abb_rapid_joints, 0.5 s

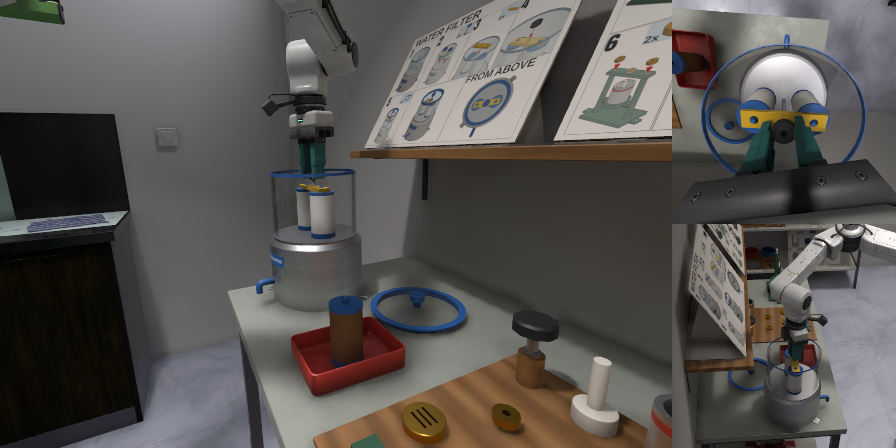R joints 41 98 -106 83 -80 75 -148, 863 5 276, 0 0 -100, -12 99 0, 28. Torso joints 519. Camera 522 -630 321, 52 83 -22, 84 -53 -3
MoveAbsJ [41.4,97.8,-106.3,82.6,-80.0,74.9,-148.3], vmax, fine, tool0;
g_MoveTo 28.2;
Set_torso [519.0];

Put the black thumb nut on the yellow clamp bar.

MoveAbsJ [41.3,97.0,-106.9,82.6,-80.8,74.2,-148.1], vmax, fine, tool0;
g_MoveTo 0.3;
